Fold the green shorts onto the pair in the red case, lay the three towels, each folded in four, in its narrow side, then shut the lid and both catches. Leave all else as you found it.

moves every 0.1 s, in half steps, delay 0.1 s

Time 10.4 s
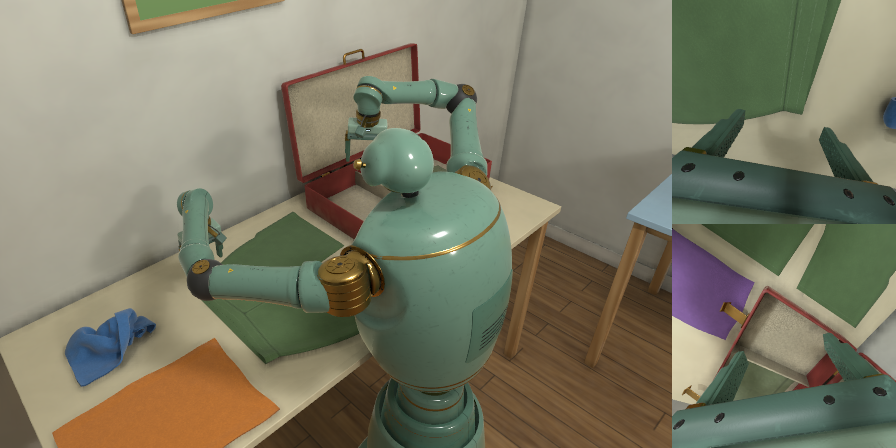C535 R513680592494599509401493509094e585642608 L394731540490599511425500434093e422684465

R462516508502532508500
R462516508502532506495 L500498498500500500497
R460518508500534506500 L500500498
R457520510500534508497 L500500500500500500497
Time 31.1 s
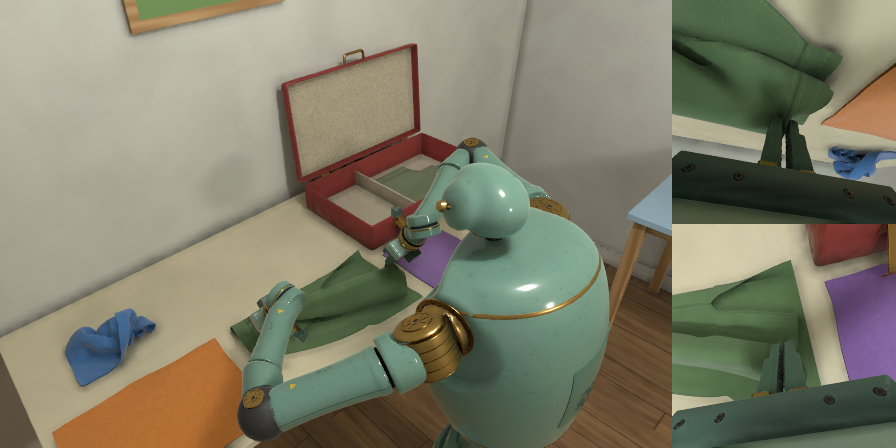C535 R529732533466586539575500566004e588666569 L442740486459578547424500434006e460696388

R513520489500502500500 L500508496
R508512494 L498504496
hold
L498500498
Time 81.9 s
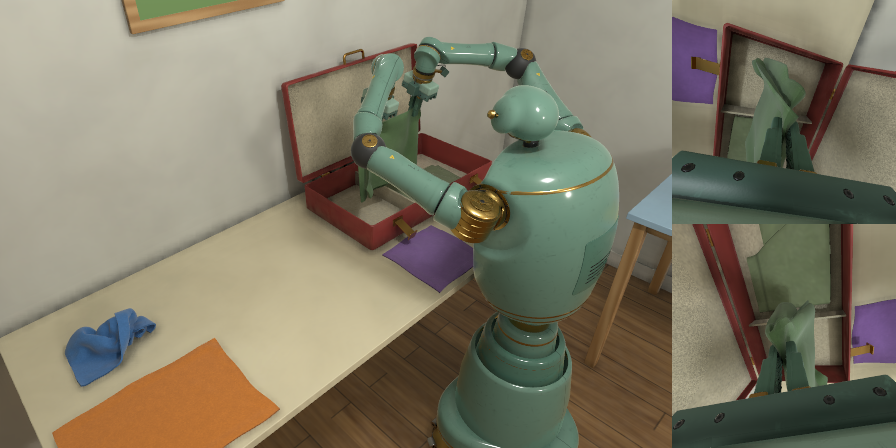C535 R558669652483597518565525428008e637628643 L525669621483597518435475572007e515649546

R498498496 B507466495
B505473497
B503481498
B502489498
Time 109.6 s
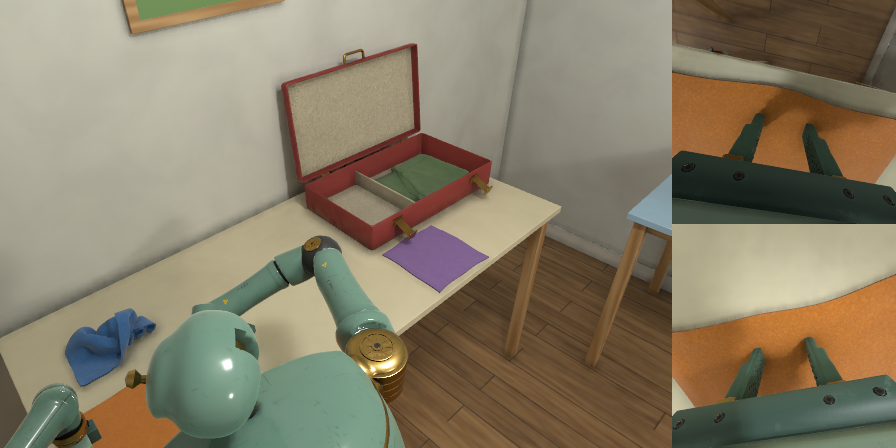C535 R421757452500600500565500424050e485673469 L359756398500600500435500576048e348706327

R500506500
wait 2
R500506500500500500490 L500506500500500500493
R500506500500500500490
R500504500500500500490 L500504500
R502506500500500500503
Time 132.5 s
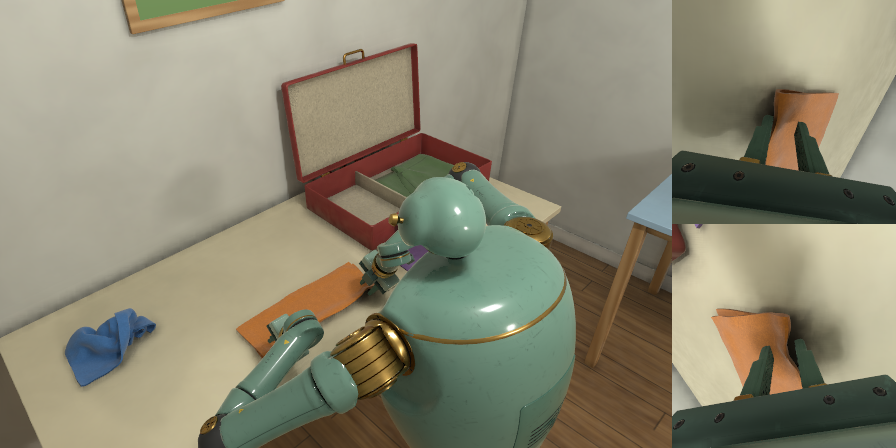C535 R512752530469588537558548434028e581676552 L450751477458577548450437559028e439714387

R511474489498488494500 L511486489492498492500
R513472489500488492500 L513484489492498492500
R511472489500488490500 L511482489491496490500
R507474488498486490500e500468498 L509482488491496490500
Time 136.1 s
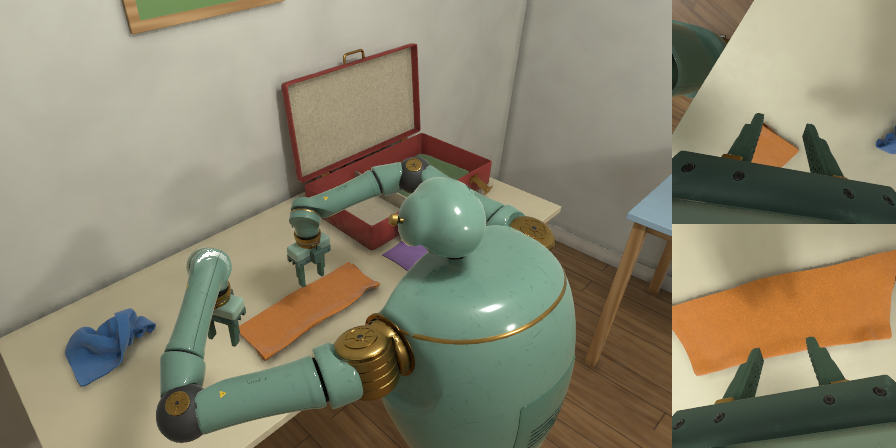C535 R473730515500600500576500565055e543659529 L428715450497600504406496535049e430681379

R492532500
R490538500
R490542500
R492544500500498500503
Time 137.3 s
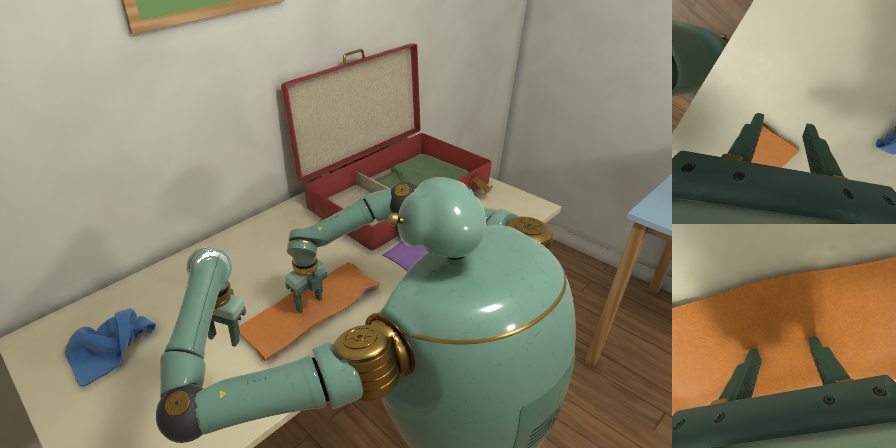C535 R470754515500600500575500566060e538675526 L428715450497600504406496535049e430681379

hold
hold
R502502500
R502504500
R500506500
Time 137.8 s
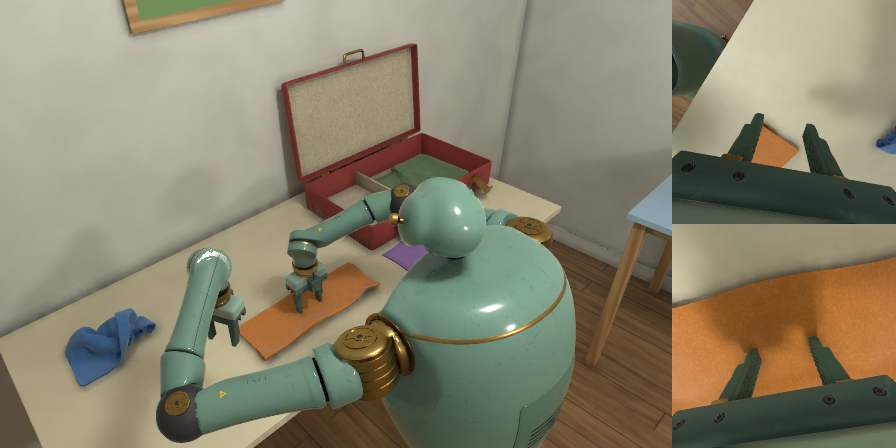C535 R470755515500600500575500566060e538675526 L428715450497600504406496535049e430681379

R500506498
R502506498
R502506500
hold
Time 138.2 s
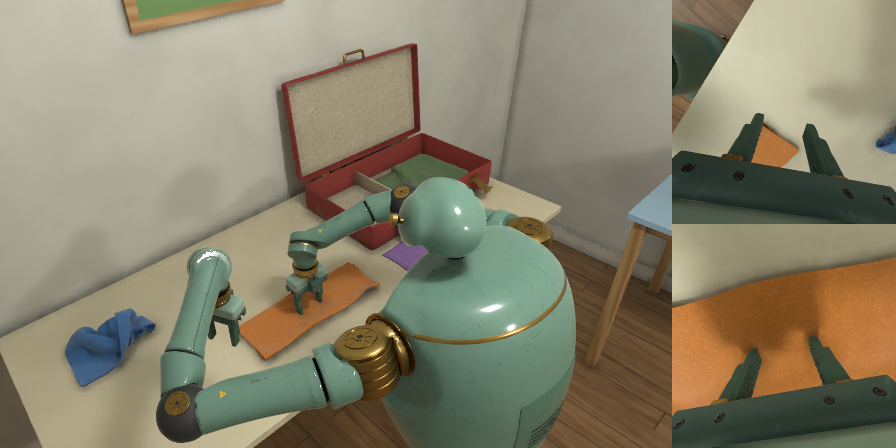C535 R470756515500600500575500566060e538676526 L428715450497600504406496535049e430681379

hold
R500506500
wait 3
R502506498500500500490
R502506498500500500490
R500506500500500500497
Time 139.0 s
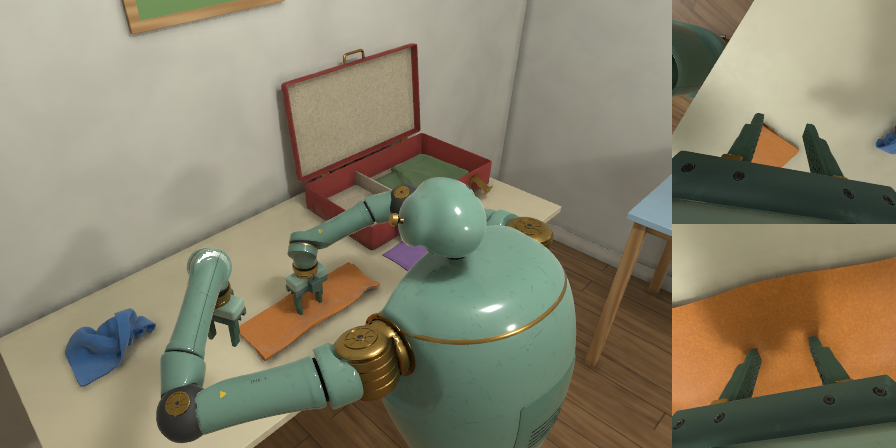C535 R470756515500600500575500566056e538676526 L428715450497600504406496535049e430681379

R500506500500500500503
R502506500500500500492
R502506500500500498490
hold
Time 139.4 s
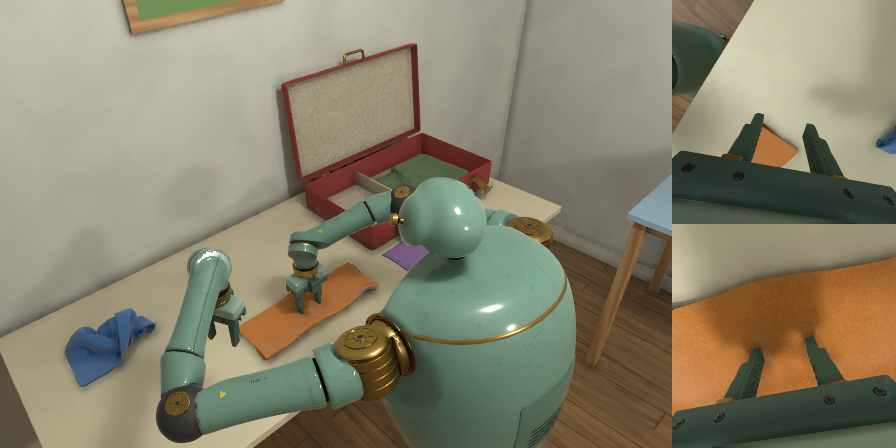C535 R470756515499600500575501566045e538676526 L428715450497600504406496535049e430681379

R502506500500500500503
R502506500500500500494
hold
hold
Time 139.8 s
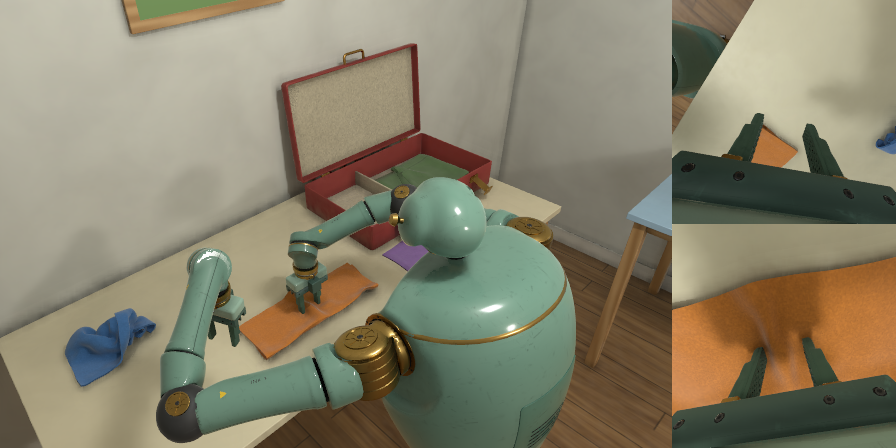C535 R470756515500600500575500566038e538676526 L428715450497600504406496535049e430681379

hold
R500508498500500500492
R500506498
hold
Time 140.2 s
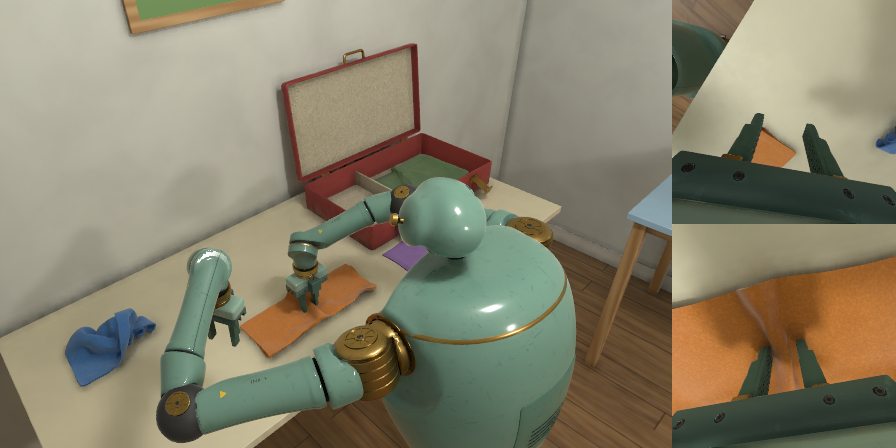C535 R470756515500600500575500566031e538676526 L428715450497600504406496535049e430681379

hold
R502506500500500500494
hold
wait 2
R502508500500500498490
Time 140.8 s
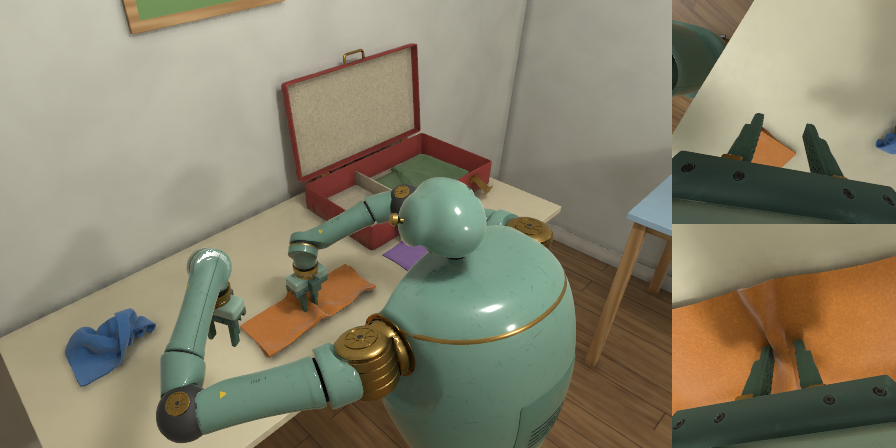C535 R470756515499600500575500566026e538676526 L428715450497600504406496535049e430681379

R502506500500500498490
R502506500
R502508500500500500500
R502506500500500500493
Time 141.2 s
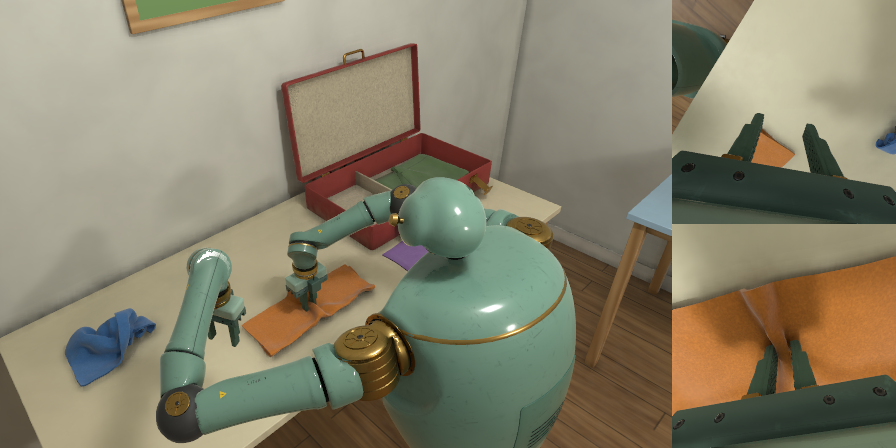C535 R470756515500600500575500566018e537676526 L428715450497600504406496535049e430681379

hold
R502508500500500500493
hold
R502506498
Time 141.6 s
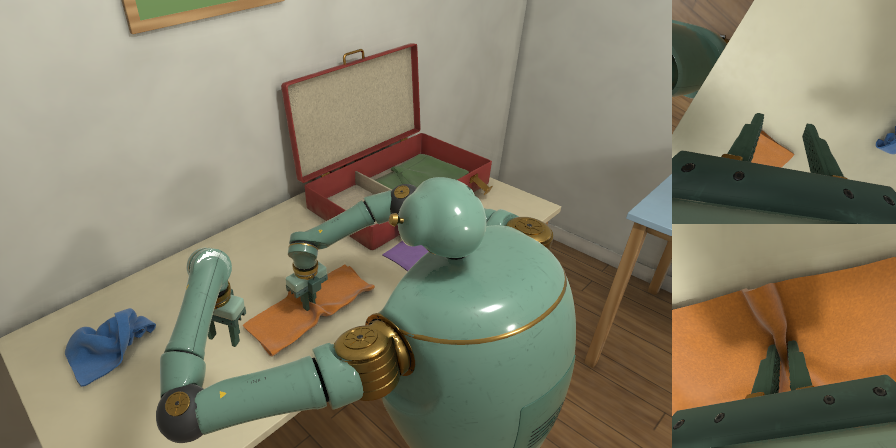C535 R470756515499600500575500566012e538676526 L428715450497600504406496535049e430681379

hold
R502508500500500498494
hold
R502506498
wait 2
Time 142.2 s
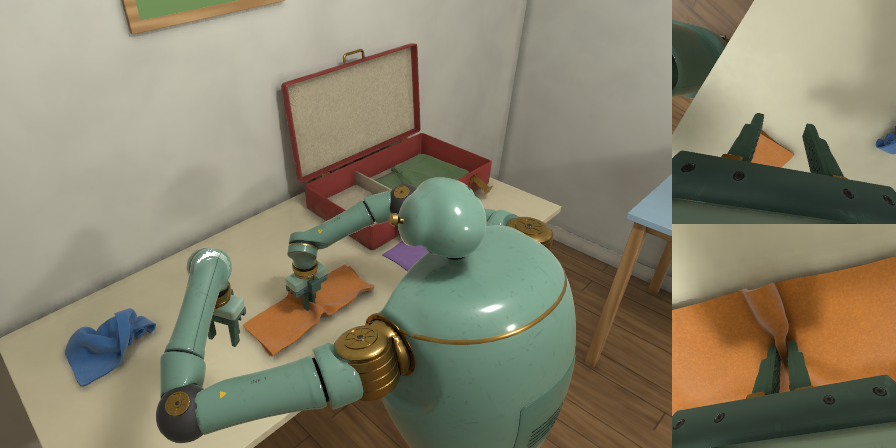C535 R470756515500600500576500565011e537676526 L428715450497600504406496535049e430681379

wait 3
R502494498
R502480498
R502470500
R500460500
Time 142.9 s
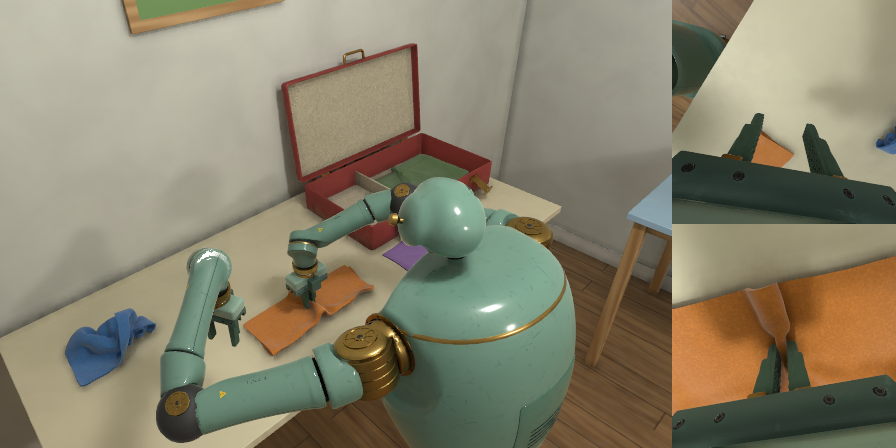C535 R470754515500600500576500566010e538674526 L428715450497600504406496535049e430681379

R500454500
R500450500
R500448500
R500442498
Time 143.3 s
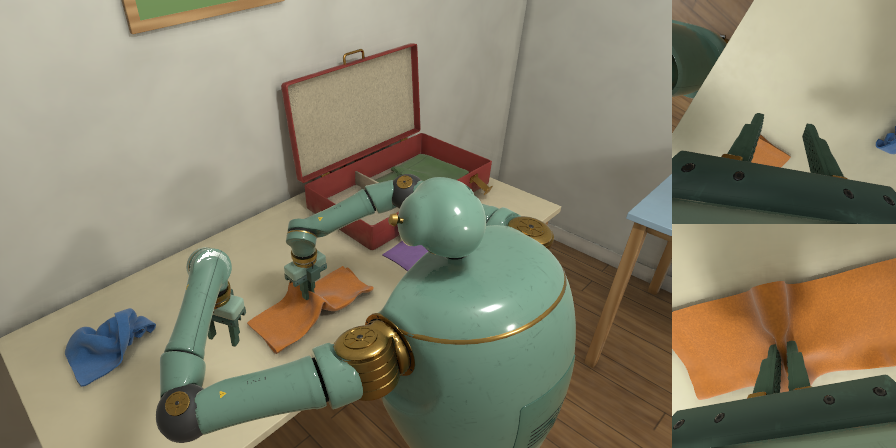C535 R470744515500600500575500566010e539668527 L428715450497600504406496535049e430681379

R500440498498500500500
R500440500
R502438500
R502438500
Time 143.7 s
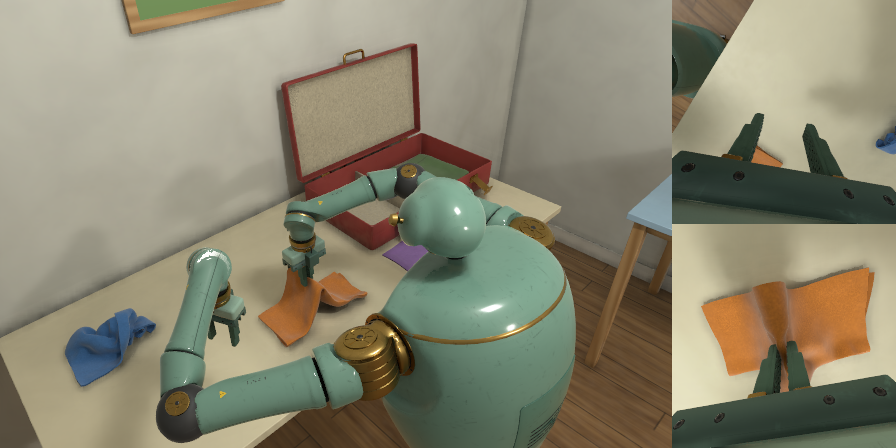C535 R470731515500600500575500566010e540660527 L428715450497600504406496535049e430681379

R500438500
R500438500
R500440500
R500442500
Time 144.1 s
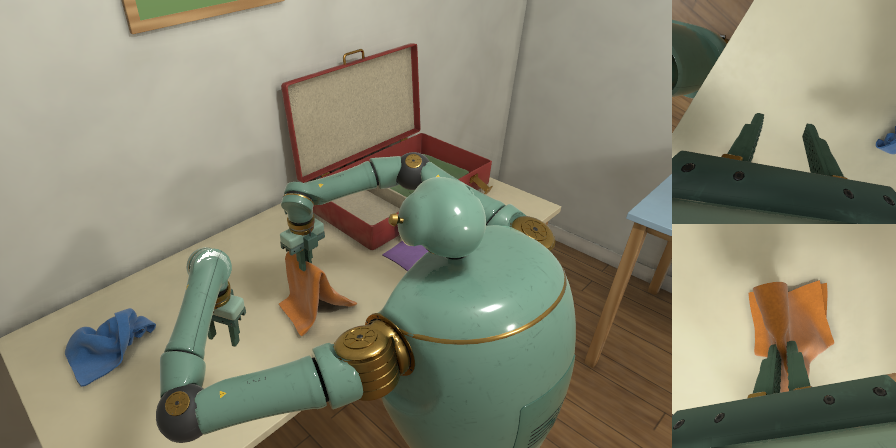C535 R470718515500600500575500566010e542653526 L428715450497600504406496535049e430681379

R500446500
R500448500
R500454498
R500458498
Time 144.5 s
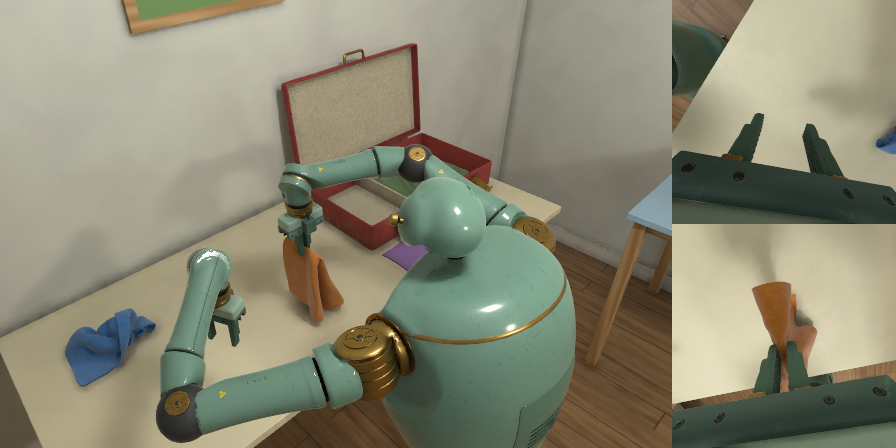C535 R470704515500600500575500566010e542645523 L428715450497600503406496535049e430681379

R500464500
R500470500
R502482500
hold
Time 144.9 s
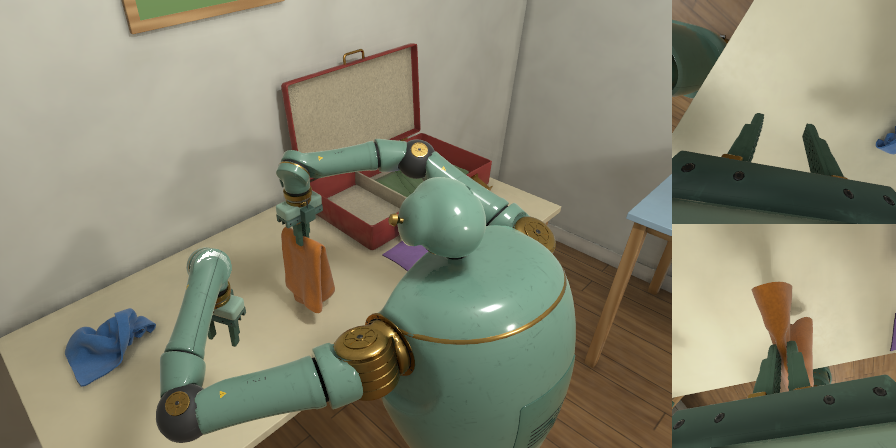C535 R470698515500600500575500566010e542642521 L428715450497600504406496535049e430681379

hold
R500498500
hold
hold
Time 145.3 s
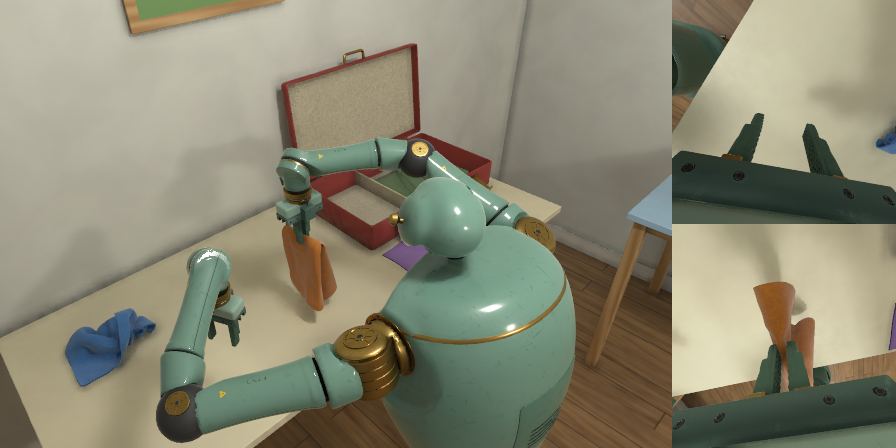C535 R470697515500600500575500566010e543642521 L428715450497600504406496535049e430681379

hold
hold
hold
hold
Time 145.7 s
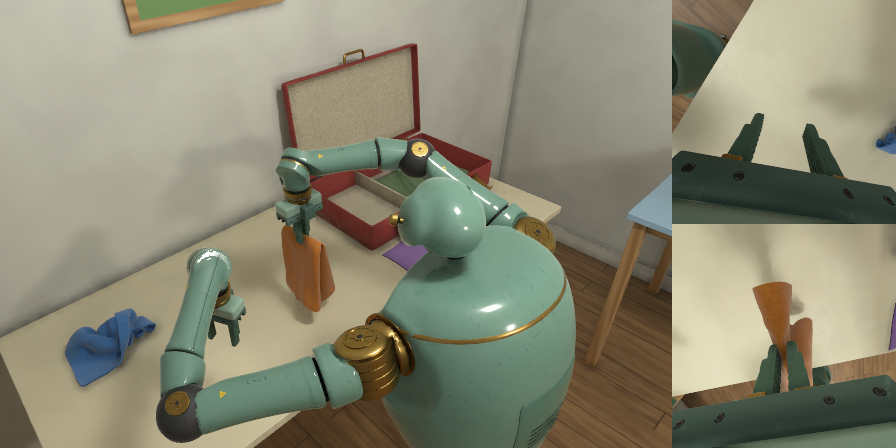C535 R470697515500600500575500566010e543642521 L428715450497600504406496535049e430681379

hold
hold
hold
hold
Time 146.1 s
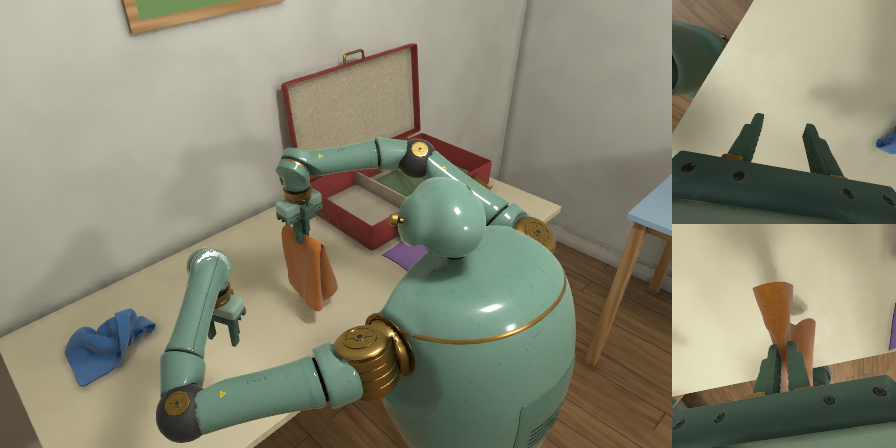C535 R470697515500600500575500566010e543642521 L428715450497600504406496535049e430681379

hold
hold
hold
hold
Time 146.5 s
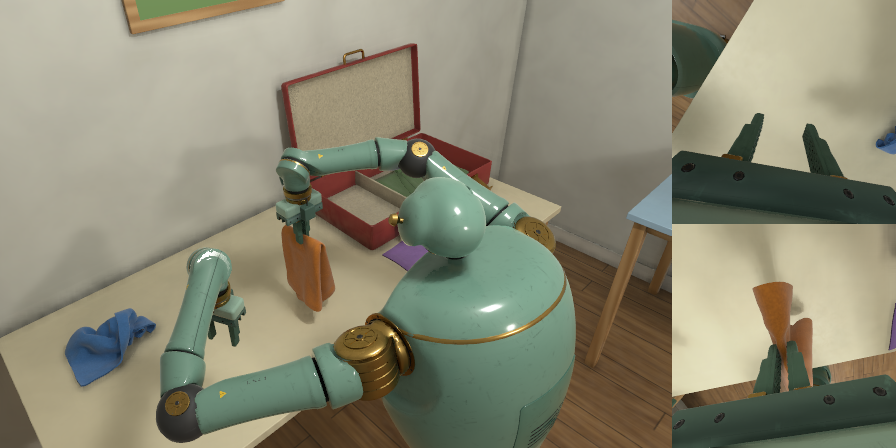C535 R470697515500600500575500566010e543642521 L428715450497600504406496535049e430681379

hold
hold
hold
hold
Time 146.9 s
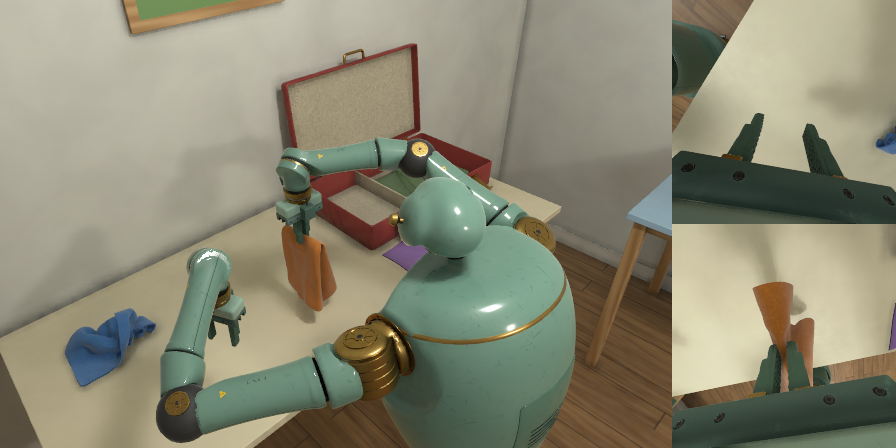C535 R470697515500600500575500566010e543642521 L428715450497600504406496535049e430681379

hold
hold
hold
hold
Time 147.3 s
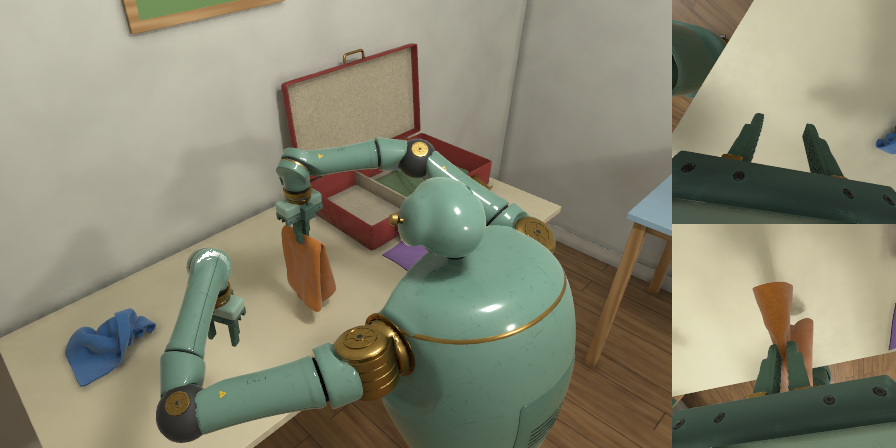C535 R470697515500600500575500566010e543642521 L428715450497600504406496535049e430681379

hold
hold
hold
hold
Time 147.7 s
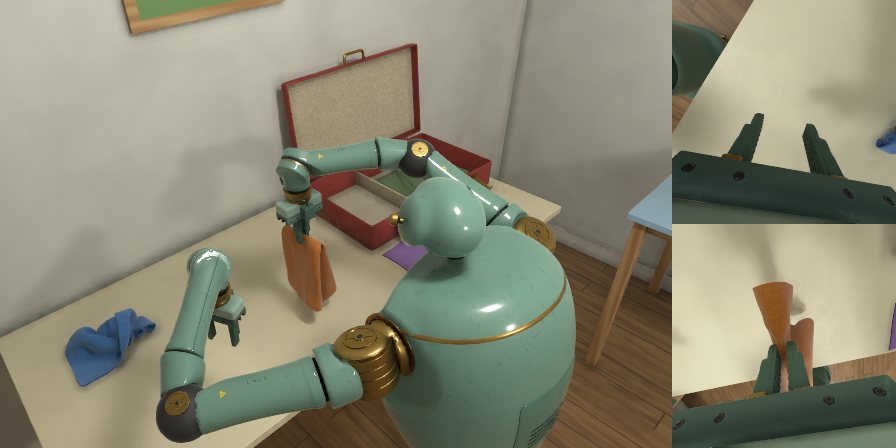C535 R470697515500600500575500566010e543642521 L428715450497600504406496535049e430681379

hold
hold
R508496506500492500500
R513492513502484500500
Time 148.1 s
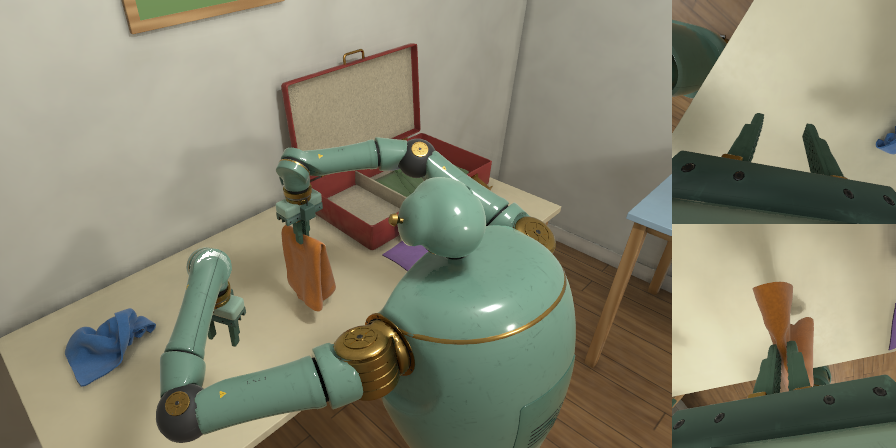C535 R470697515500600500575500566010e543642521 L428715450497600504406496535049e430681379

R517490517502482500500
R519488519502480500500
R521486521504476498500
R523484523504474498500
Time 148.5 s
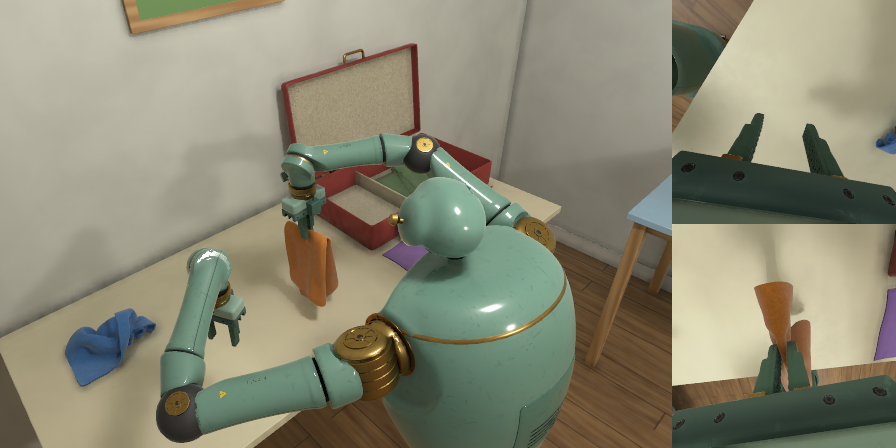C535 R473695519500600501566499575009e546640524 L428715450497600504406496535049e430681379

R525484523504472500500
R527484525504470500500
R527482527504468498500
R529482529504466498500
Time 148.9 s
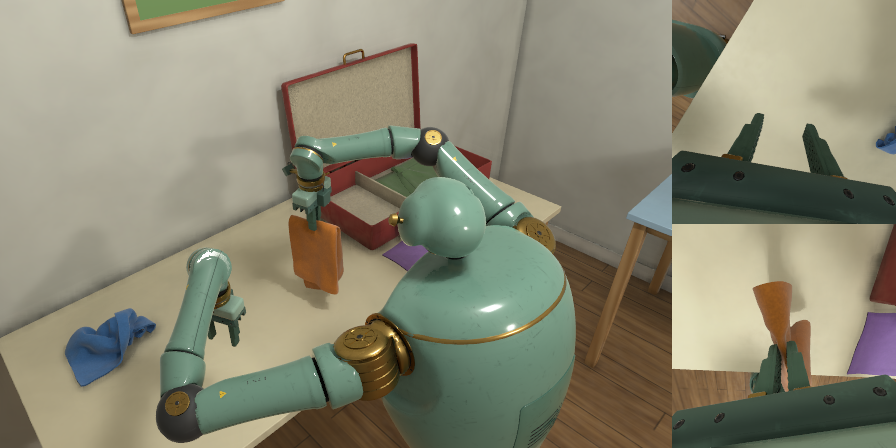C535 R479692524499600504548496588009e552637527 L428715450497600504406496535049e430681379

R529482529506466500500
R530480532506464500500
R532480532504464498500
R530480532504464498500
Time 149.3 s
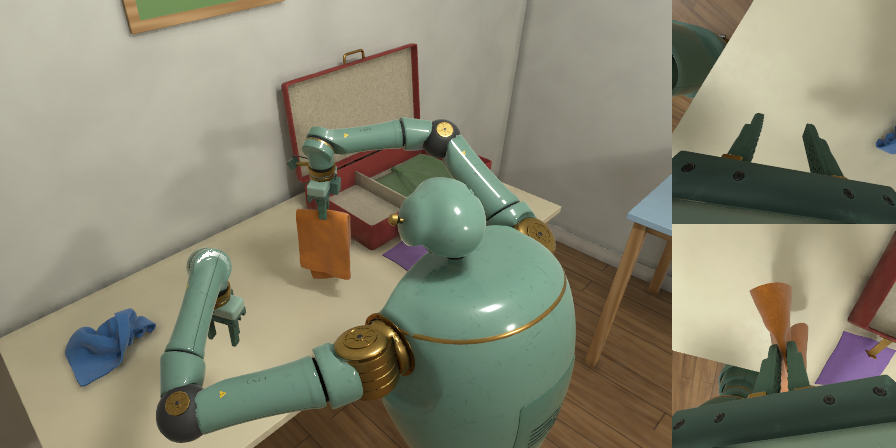C535 R485688531498600508523492597009e559634530 L428715450497600504406496535049e430681379

R530482532504464498500
R532482532506464500500
R532480532506464500500
R531480530504464498500
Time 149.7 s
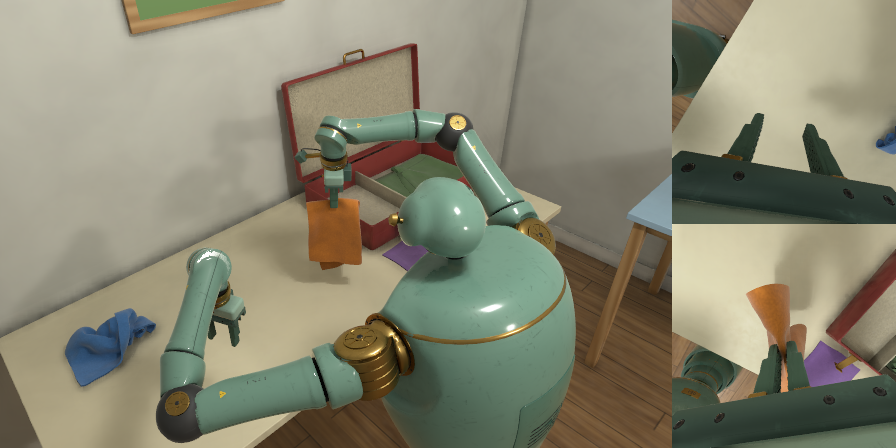C535 R492684539495599511495488599009e567631534 L428715450497600504406496535049e430681379

R529482529504466498500
R529482529504468498500
R529482527504468498500
R527482527504470500500
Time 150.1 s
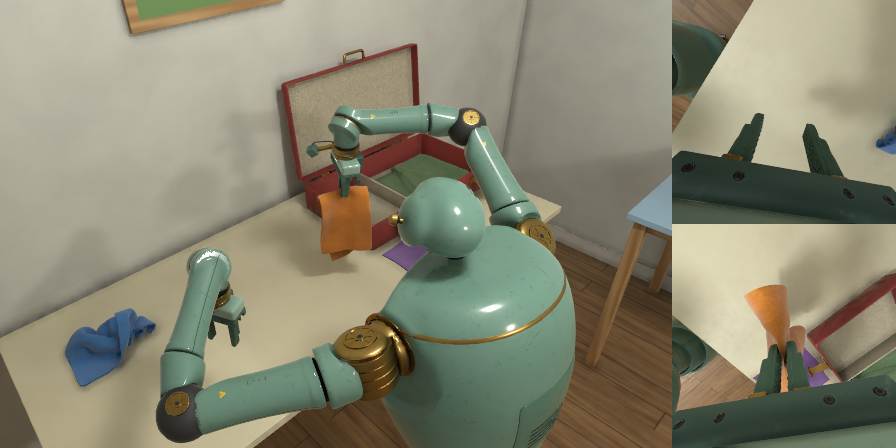C535 R498680546493599513469485594009e575630536 L428715450497600504406496535049e430681379

R525484525504472500500
R523486523504472498500
R521488521504474498500
R519488519504478500500
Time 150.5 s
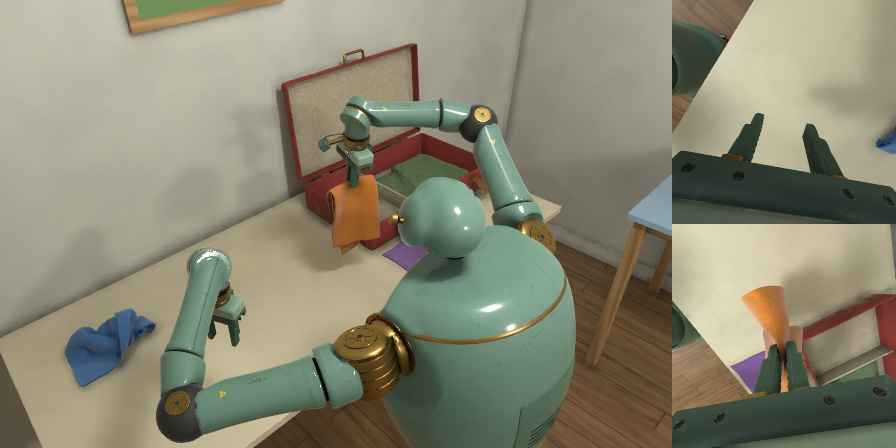C535 R503677552490598514449482584009e581629538 L428715450497600504406496535049e430681379

R517488517504482500500
R515490513502484500500
R510494508500490500500
hold
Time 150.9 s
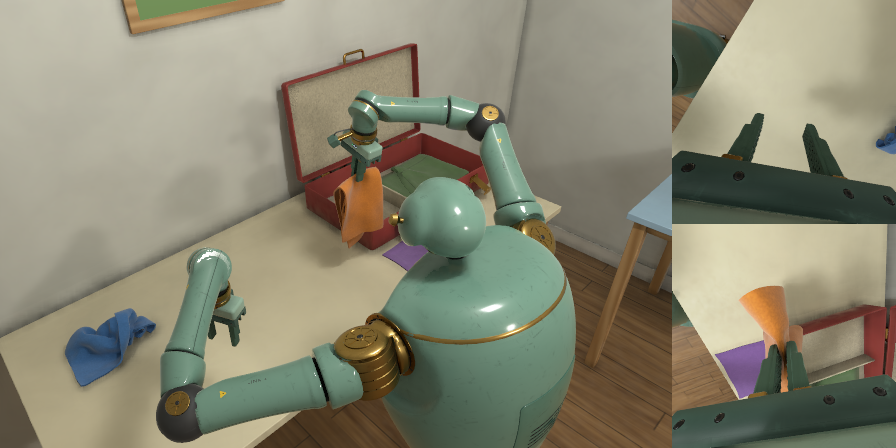C535 R507674556487598515437480575009e586629539 L428715450497600504406496535049e430681379

hold
hold
hold
hold
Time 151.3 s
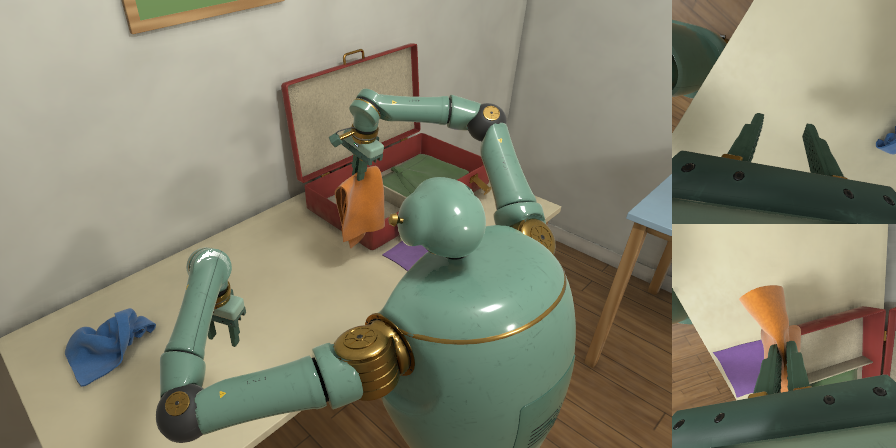C535 R507674556487598515436480575009e586629539 L428715450497600504406496535049e430681379

R500498498502498500500
hold
hold
B502498500
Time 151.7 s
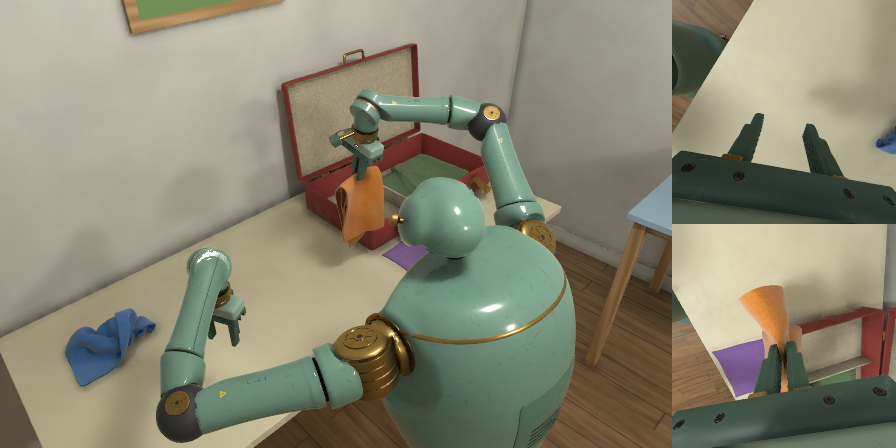C535 R507674556487598515436480574009e586629539 L428715450497600504406496535049e430681379

B504495500
B507492500
B510489500
B512487501
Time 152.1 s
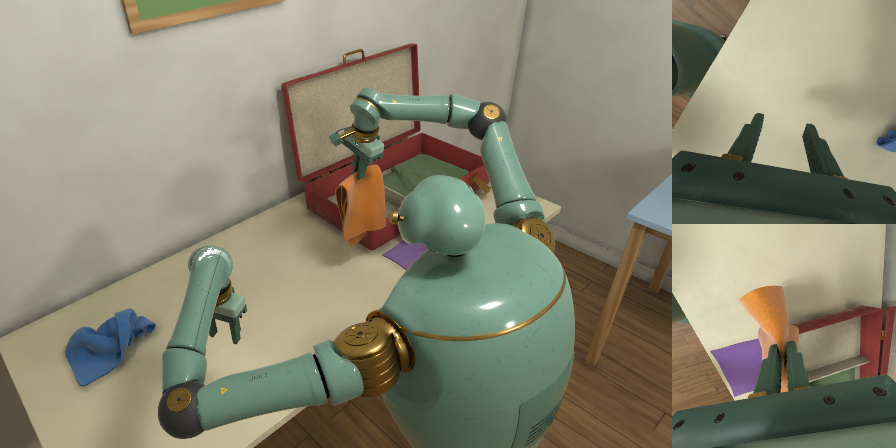C535 R508674559487598515436480574009e587629541 L429715453497600504406496535049e431681382

B514484501
B516482501
B518480500
R500500500 B520477500
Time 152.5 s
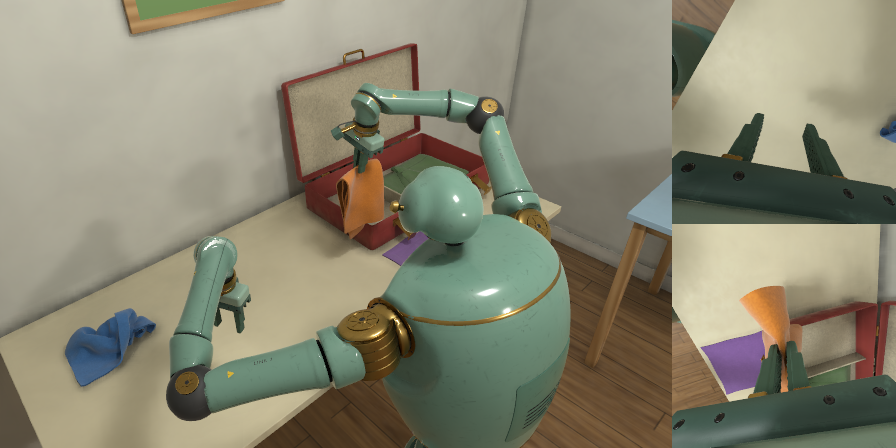C535 R509674567487598515436480574009e588629550 L430715461497600504406496535049e432681390

B522476501
B523475501
B523474501
B524473501
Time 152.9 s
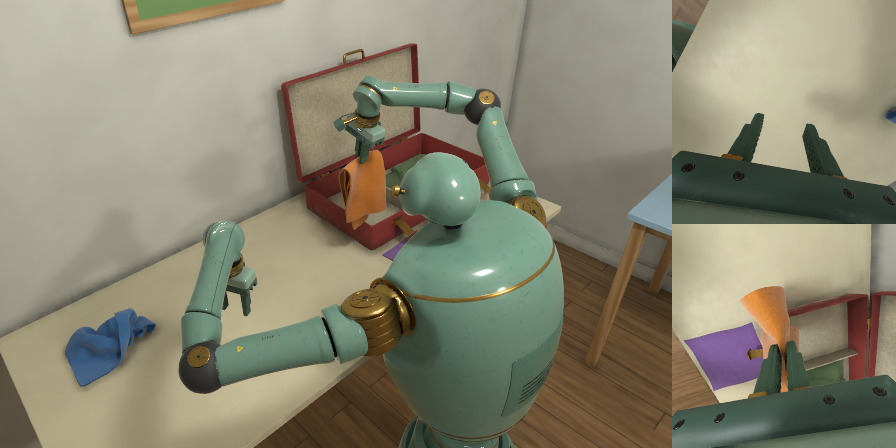C535 R510674582487598515436480574009e589629565 L431715475497600504406496535049e434681404

B525472501
B525473501
B524474500
B524473500
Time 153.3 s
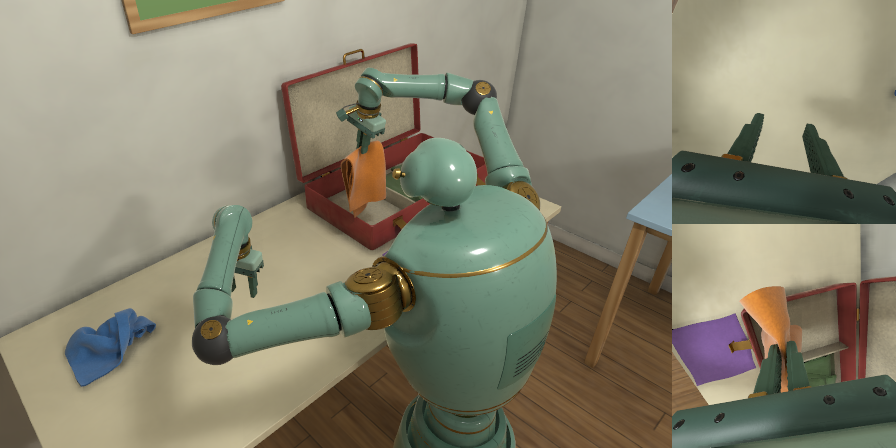C535 R512674598487598515436480574009e591629581 L433715491497600503406496534049e436681420

B523474501
B522475501
B520477501
B519479501
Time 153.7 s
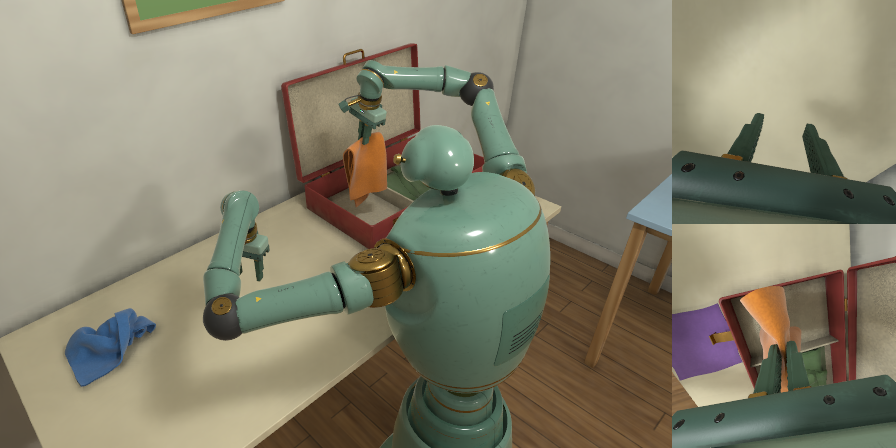C535 R514674613487598515435480574009e593629596 L435715506497600503406496534049e438681435

B517482500
B515483500
B513486501
B510489501
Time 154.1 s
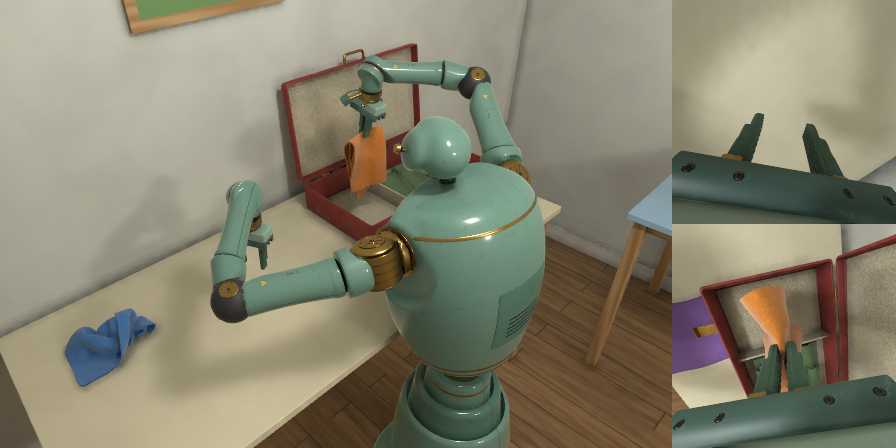C535 R515674625487598515435480573009e594629609 L437715518497600503406496534049e440681448

B507491500
B505494500
hold
hold
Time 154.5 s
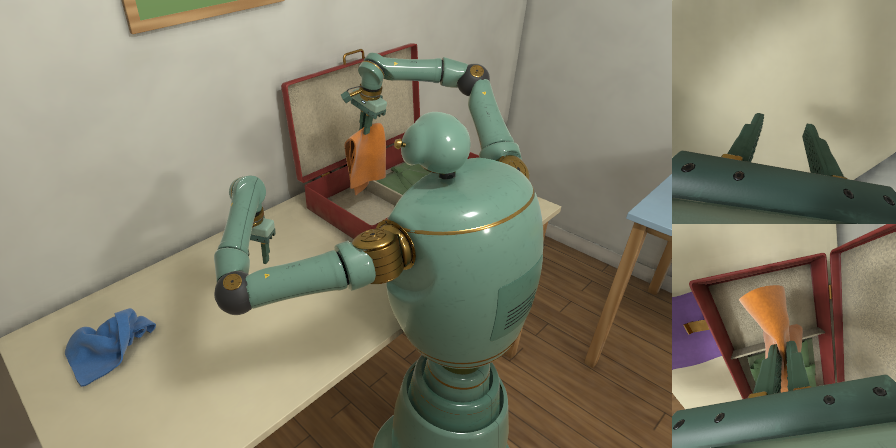C535 R515674629487598515435480573009e594629613 L437715522497600503406496534049e440681451

hold
hold
hold
hold
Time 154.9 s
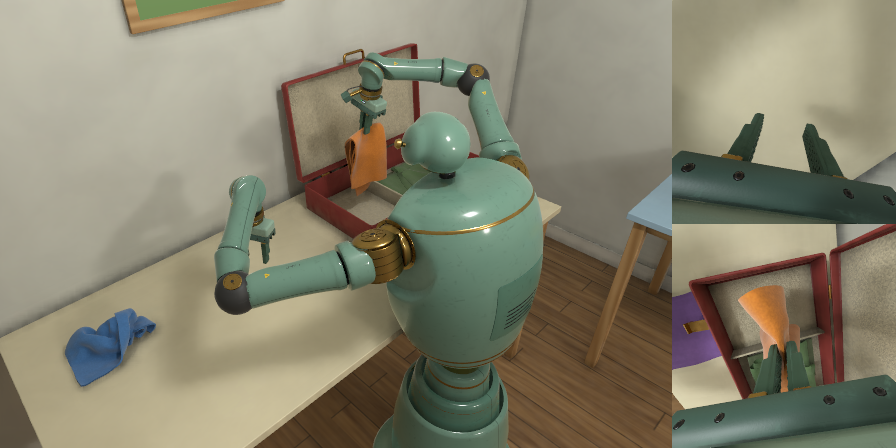C535 R515674629487598515435480573009e594629613 L437715522497600503406496534049e440681451

hold
hold
hold
hold
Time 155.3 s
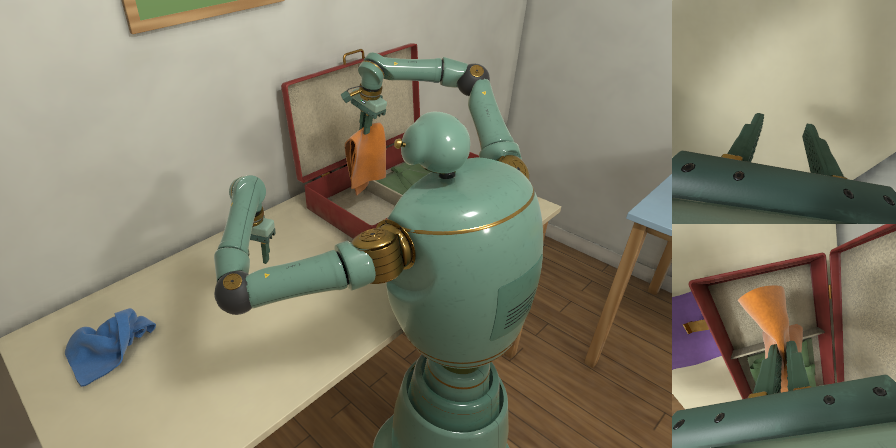C535 R515674629487598515435480573009e594629613 L437715522497600503406496534049e440681451

hold
hold
hold
hold
